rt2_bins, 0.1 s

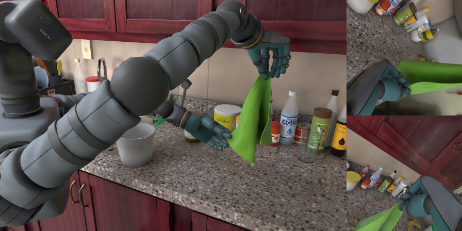R 627 -28 1307, 39 17 -90, 83 35 43, 0, tips 13 38 125, 22 48 125, 4 49 126, -12 46 122, -27 49 110. L 562 20 1113, 33 -94 -6, -82 -31 49, 0, tips 15 -36 126, 21 -52 126, 4 -50 127, -13 -47 122, -28 -49 110. Camera 207 -602 1448, 27 89 -36, 96 -29 0

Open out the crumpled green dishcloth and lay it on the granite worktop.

0 128 128 128 128 128 128 255 128 128 128 128 128 128 128 128 128 128 128 128 128 128 128 128 128 128 128 128 128 255 128 128 128 128 128 128 128 128 128 128 128 128 128 128 128
